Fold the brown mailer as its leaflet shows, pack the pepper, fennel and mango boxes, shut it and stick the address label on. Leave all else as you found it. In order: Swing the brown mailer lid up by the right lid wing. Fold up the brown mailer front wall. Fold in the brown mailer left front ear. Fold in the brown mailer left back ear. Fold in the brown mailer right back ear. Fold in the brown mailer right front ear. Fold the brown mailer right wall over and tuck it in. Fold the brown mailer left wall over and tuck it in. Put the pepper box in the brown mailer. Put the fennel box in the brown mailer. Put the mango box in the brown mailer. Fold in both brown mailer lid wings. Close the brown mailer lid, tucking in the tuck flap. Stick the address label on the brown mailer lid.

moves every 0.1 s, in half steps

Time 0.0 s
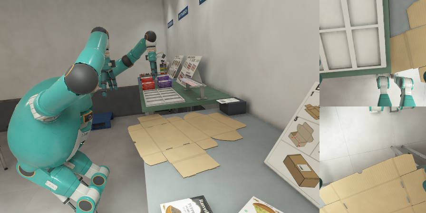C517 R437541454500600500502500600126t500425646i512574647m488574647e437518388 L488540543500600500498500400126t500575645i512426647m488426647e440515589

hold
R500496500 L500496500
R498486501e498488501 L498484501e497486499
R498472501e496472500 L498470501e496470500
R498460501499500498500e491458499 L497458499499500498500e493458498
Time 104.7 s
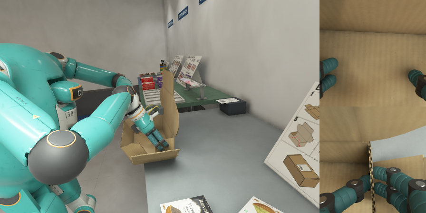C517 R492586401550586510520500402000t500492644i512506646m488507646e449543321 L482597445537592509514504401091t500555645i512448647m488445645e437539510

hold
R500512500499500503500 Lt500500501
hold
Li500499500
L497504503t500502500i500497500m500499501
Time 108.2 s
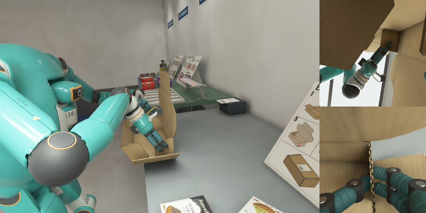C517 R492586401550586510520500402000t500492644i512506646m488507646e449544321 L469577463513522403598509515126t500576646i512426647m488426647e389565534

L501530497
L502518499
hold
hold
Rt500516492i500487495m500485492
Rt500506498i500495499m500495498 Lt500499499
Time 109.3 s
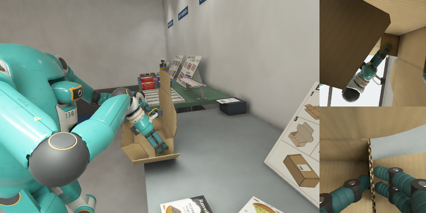C517 R492587401549586510520500402004t500489645i512510646m488510647e449545321 L469579463513523403598509516126t500574645i512425646m488426647e389566533

Rt500479500i500520500m500520500 Lt500501500
Ri500520500m500519500 Lt500501500i500503501
Lt500501500
hold
Rt500498501m500503500
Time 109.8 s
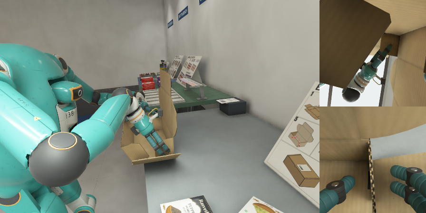C517 R492587401549587510520500402045t500468645i512531647m488530647e449545321 L469579463513523403598509515126t500576645i512426646m488426647e389566533

Li500502501
hold
L500504500500500500500t500499501
Re491518506
Re484534508
R498502501e485536510
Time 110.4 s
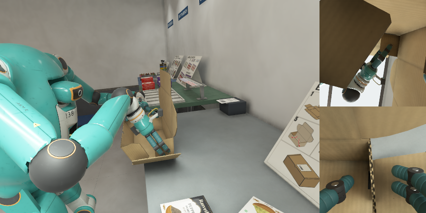C517 R492587401549587510520500402048t500467646i512532646m488532647e447548322 L469580463513523403598509515126t500575646i512426647m488426647e389566533

R494492500e494510502
R488478496e505490496
R482458492e507480491
R473448485499502503500
R479438463500504506500
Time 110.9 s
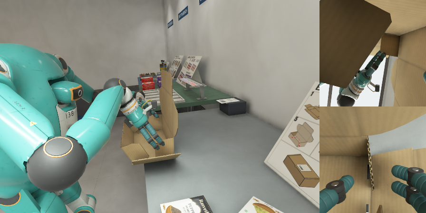C517 R487577398548587510520500402048t500467646i512532646m488532647e448546321 L469579463513523403598509515126t500575646i512426647m488426647e389566533

R491442435498508512500
R494450414500504511500
R491458407503500507500e451464420 Lt500500499
R478476406507492502500e418474407
R465492411510482494500e387466392
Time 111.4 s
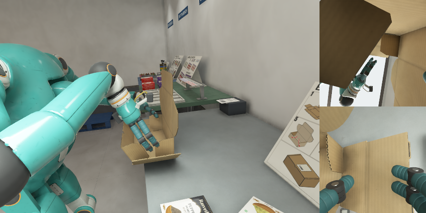C517 R483567374544589514521504402048t500467646i512532646m488532647e437536302 L469579463513523403598509515126t500575645i512426647m488426647e389566533

R463500422511478489500
R470502439509480490500
R476500449507484491500
R477502451507484491500e403460461
R474510456509484490500e397500472
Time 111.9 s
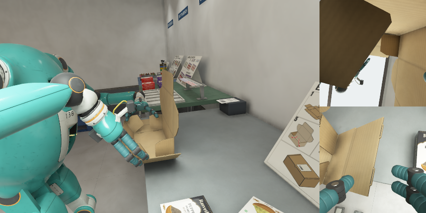C517 R475567358548583529539509408048t500467646i512532646m488532647e407523281 L469579463513523403598509515126t500575645i512426647m488426647e389566533

R475522458512484487500e387542486 Lt500500501
R475532458513482484500e383552497
R476546466513482480500e386548506
R479564480515484477500e401548515
R493568492514486475500e428546520 Li500501501
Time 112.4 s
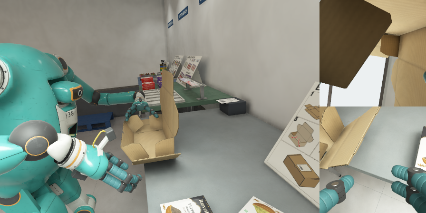C517 R469578351556568548554513417048t500467646i512532646m488532647e377535281 L469579463513523403598509515126t500575646i512426647m488426647e389566533

R507564506513486478500e467544519
R524544518509490486500e508540516
R536522527e536538514
R534508527e539532512 Lt500499500i500503501
R525506520
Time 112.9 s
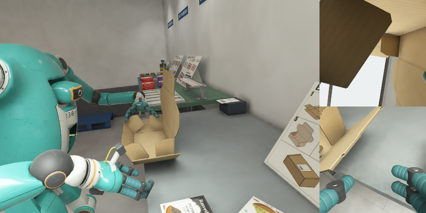C517 R477586357559560554560512421048t500467646i512532646m488532647e378545285 L469580463513523403598509515126t500575646i512425647m488426647e389566533

R514502509
Lt500501499
R500500500
Li500502500
hold
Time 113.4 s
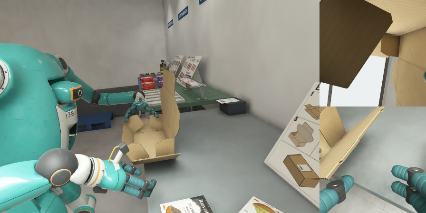C517 R478586357559560554560512421048t500467646i512532646m488532647e380547286 L469580463513523403598509515126t500575645i512427647m488426647e389566533

hold
R500502500
R499502498
hold
Li500500501
hold
Lt500500501
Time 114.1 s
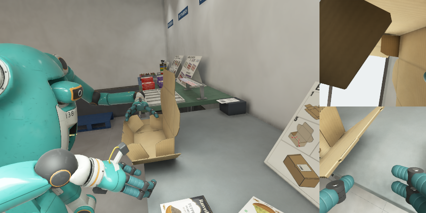C517 R477587357559560554560512421048t500467646i512532646m488532647e380547286 L469580463513523403598509515126t500575645i512425646m488426647e389566533

R502492506500498504500
R505476513501496513500
R506462521501494519500
R506458526502494523500
R505460528502494523500
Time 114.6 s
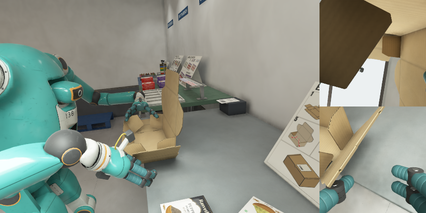C517 R478580361549566557561521424048t500467646i512532646m488532647e390542284 L469580463513523403598509515126t500575646i512425647m488426647e389566533

R504462533502494523500 Li500503501
R503464535502494523500
R503466540502496523500 Li500503500
R500470543504498522500
R499472546504500522500
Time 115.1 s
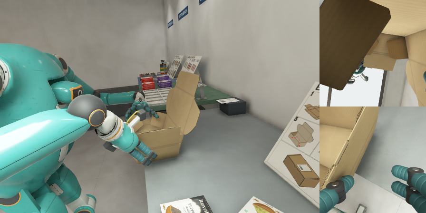C517 R478571371531573560558535427048t500467646i512532646m488532647e406537285 L469580463513523403598510515126t500575646i512427646m488426647e389566533

R500474549506500521500t500500499
R501480551506500521500
R502484553504502520500 Li500501501
R502488553501504514500t500499500
R502492542499506509500 Li500501501
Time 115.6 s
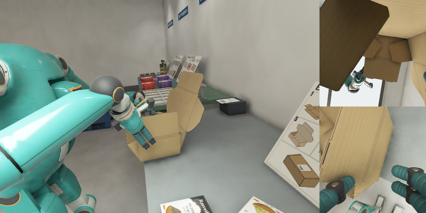C517 R478565385519576562550547427047t500468645i512532646m488532647e422538292 L469580463513523403598510515126t500575646i512426646m488426647e389566533

R502496523t500498501
hold
R500500500
hold
R503502497499498498500
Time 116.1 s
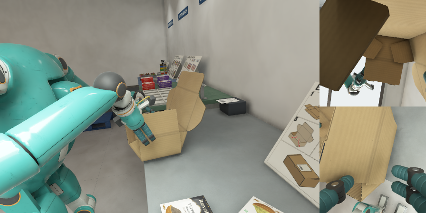C517 R478565388518577562548548426048t500467646i512532646m488532647e424539294 L469580463513523403598510515126t500575646i512426646m488426647e389566533

R506504489500496496500
R513506480500494494500
R521510470498490490500
R524512467499488487500t500499500 L502496499
R525512464499488487500 L500484500i500501501
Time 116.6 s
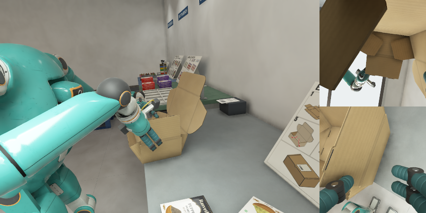C517 R483567381520575563558543431048t500467646i512532646m488532647e421538292 L469579463513523403598509516126t500575646i512427647m488426647e389566533

R522510468500490489500 L503468503500500500500
R516508474499492492500 L506452504501498502500
R510506483500496494500 L517450510500494504500i500499500
L531464520497490510500
R502502499t500501500 L545478527495488515500
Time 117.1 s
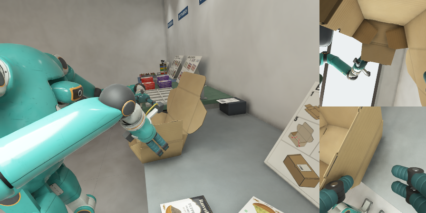C517 R486569376521574564563540434048t500466646i512532646m488532647e418538290 L475569466517523404597515521126t500575646i512426647m488426647e391561536

L550484530496486517500
L544492526498486516500
L528506517498492512500
L514512509500496504500
hold
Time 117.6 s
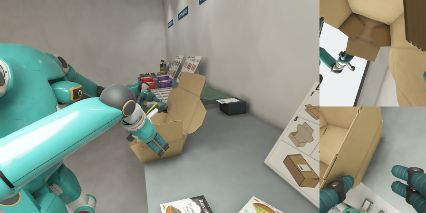C517 R486569377521574564563540433048t500467646i512532646m488532647e419538290 L483568471523523405593525528126t500575646i512426647m488426647e396559536

L502500499500498500500
hold
hold
L498506501
L496510500
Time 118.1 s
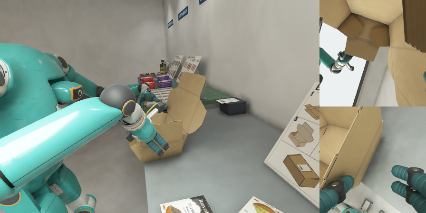C517 R486569377521574564563540433048t500467646i512532646m488532647e419538290 L483569471523523405592525529126t500575646i512426647m488426647e396559536

L494514500
L492518501500502500500
L490522502
L492520501
L494516502
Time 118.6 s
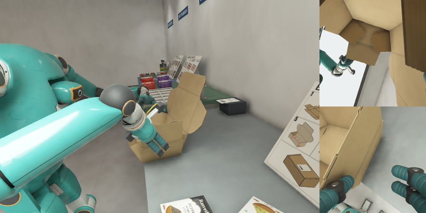C517 R486569377521574564563540433048t500467646i512532646m488532647e419538290 L481574471523523405593525528126t500575646i512426647m488426647e394561535

L496512501
L496506500
L495502498
L490500497
L488500496t500499500
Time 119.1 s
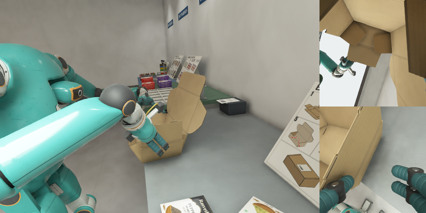C517 R486569377521574564563540433048t500467646i512532646m488532647e419538290 L479575471523523405593525528126t500576646i512426647m488426647e392561535

L485500495t500499499
L484500493499500503500e485508500
L483500494
L483502494
L484504493
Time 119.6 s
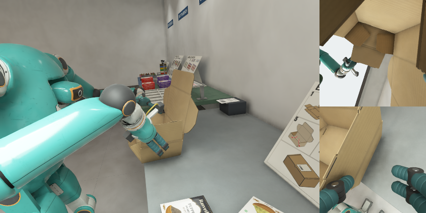C517 R486569377521574564563540433048t500467646i512532646m488532647e419539290 L475575469523523405593525528126t500575645i512426647m488426647e388562536

L484504493
L484506493499500503500
L487506494t500500501
L492506497
hold
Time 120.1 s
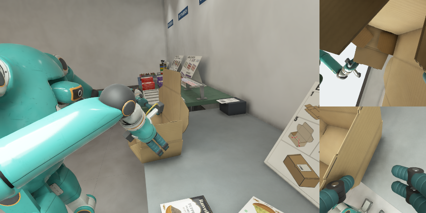C517 R486569377521574564563540433047t500467646i512532646m488532647e419538290 L472575468523522405593525528126t500574646i512426647m488426647e385563536

L500504500t500501500
hold
hold
Li500493496m500493497
Li500490495m500489495
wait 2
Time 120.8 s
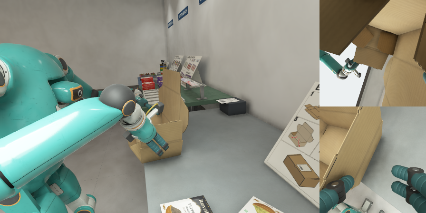C517 R486569377521574564563540433047t500467646i512532646m488532647e419539290 L471575468523522405593525528126t500575646i512418643m488418643e385563536

hold
hold
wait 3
L499508503501502497500
L499512503503504490500
L499514503502506488500
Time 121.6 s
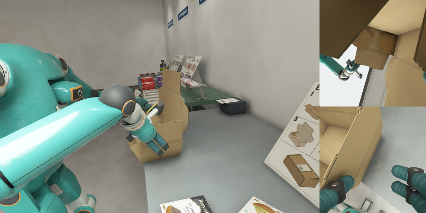C517 R486569377521574564563540433047t500467646i512532646m488532647e419538290 L471576468522523405594521527126t500575646i512416642m488416642e385563536

L499512503502506488500
L499512503502506488500
L499512503503504490500
L499510503502502493500
L501508502500502496500
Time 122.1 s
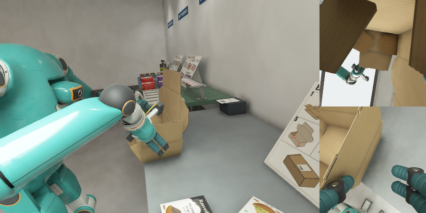C517 R486569377521574564563540433047t500467646i512532646m488532647e419538290 L470578469521522405597509524126t500575646i512416642m488416642e385565535

R500500500
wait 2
L502506499
L501508497
L503508497
L503510497
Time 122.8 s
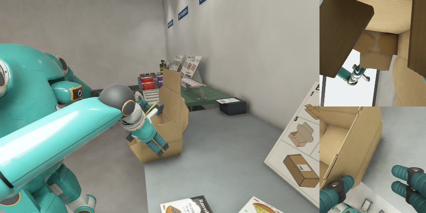C517 R486569376521574564563540433047t500467646i512532646m488532647e419538290 L471579468521522405597507523126t500575646i512416642m488416642e385565534

hold
hold
hold
Li500508503m500509504
Li500509504m500510504
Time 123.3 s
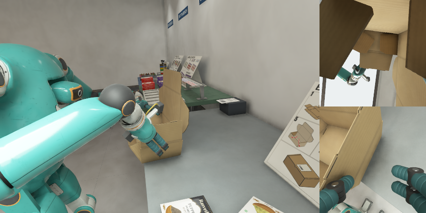C517 R486569376521574564563540433047t500467646i512532646m488532647e418538290 L471579468521522405597507523126t500575646i512418643m488419643e385565534

Li500518507m500518507
Li500518506m500518506
L502510499i500518506m500518505
Li500518505m500516503
Li500518504m500513502
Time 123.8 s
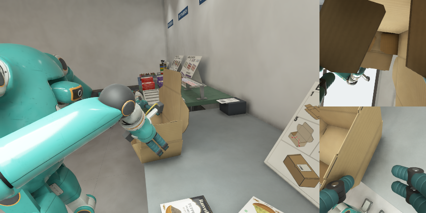C517 R486569376521574564563540433047t500467646i512532646m488532647e418538290 L471579468521522405597508523119t500575646i512435649m488444651e385565534

Li500518504m500510501
hold
hold
hold
hold
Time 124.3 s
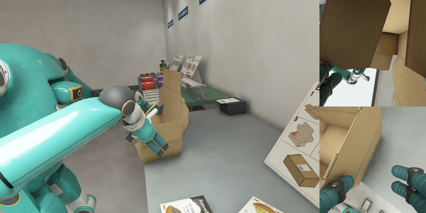C517 R486569376521574564563540433047t500467646i512532646m488532647e418538290 L471578468520522405597509523109t500575646i512446652m488451652e385565534

L500512500502500499500
Li500496498m500494497
Li500503499m500505499
Li500504499m500506499
Li500507500m500510499
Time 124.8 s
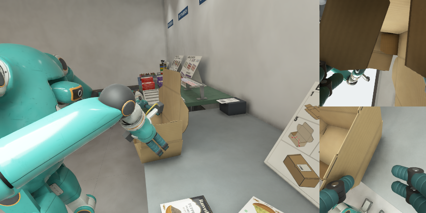C517 R486569376521574564563540433047t500467646i512532646m488532647e419538290 L471579468520522405597509523108t500575646i512446650m488454650e385565535

Lm500508499
L503512501i500503500m500507498
Lm500507498
hold
hold
hold
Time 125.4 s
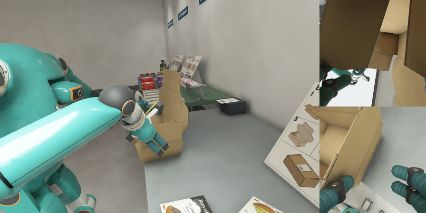C517 R486569376521574564563540433047t500467646i512532646m488532647e419538290 L471579468520522405597509523102t500575646i512447650m488465648e385565534

R502498506499500503500 Lt500493500i500495497m500493499
R503496512500500504500 L503512501t500488500i500500497
R503494518500500506500 L504512500i500502497
R501492525501500508500 L504512500t500486499i500508499
R502492527501500508500t500499499 L504510500t500484500i500511500
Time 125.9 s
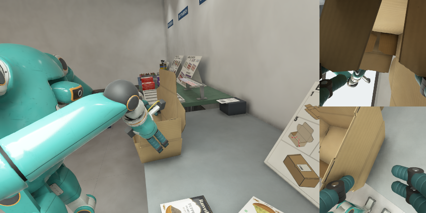C517 R486567380518575564561542434047t500468646i512532646m488532647e422539292 L471579468520522405597509523093t500562646i512446646m488458647e386565534

R501494525501502508500 L504510500t500484500i500512500
R499494526501502508500 L505508502t500487500i500505500
R499494526500502506500t500499500 Lt500491500i500505500
R499494520500502506500 L503508501t500504500i500501500m500501500
R497496514t500499501 L504508500t500495500i500510500m500508500
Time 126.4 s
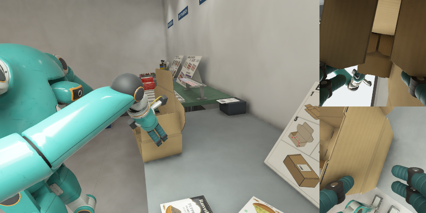C517 R486565387514576564557547433048t500467645i512532646m488532647e428539296 L472579469520522405597509523073t500546646i512453646m488458647e387565534

R499498509 Lt500484498i500518499m500516498
L504508500t500474496i500524498m500520497
Li500518498m500512498
L504506500t500493498i500506499m500499500
Lt500515502i500490501m500484502
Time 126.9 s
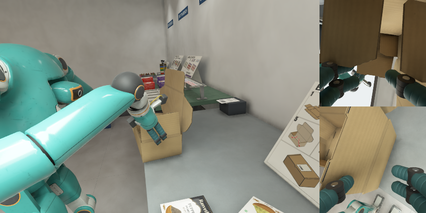C517 R485565388513575564557547433048t500467645i512532646m488532647e429539297 L473579469520522405597510523034t500524643i512469645m488475644e388565534

L505506502t500520503i500485501m500482502
L505506502t500518502i500486501m500487501
L507510502t500514501i500489500
Lt500511500i500494500
L507512502t500510500i500498500
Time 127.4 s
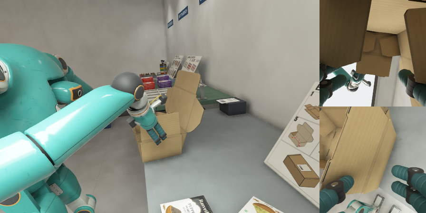C517 R485565388513575564557547433048t500467645i512532646m488532647e429539297 L474579469521523405597507523071t500543645i512452646m488458646e388565534

L507512502
Li500503500
Lt500501500i500504500
Lt500499501i500506501
L502508499t500498501i500506501
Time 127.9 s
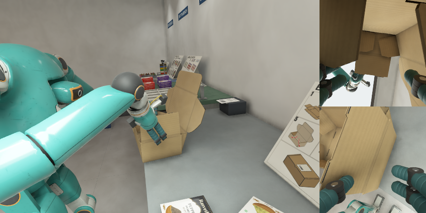C517 R485565388513575564557547433048t500467645i512532646m488532647e429539297 L475579469521523405597508523077t500549645i512453646m488458646e389565534

Lt500497501i500506501
Lt500496500i500505500
Lt500496500i500505500
Lt500496500
hold
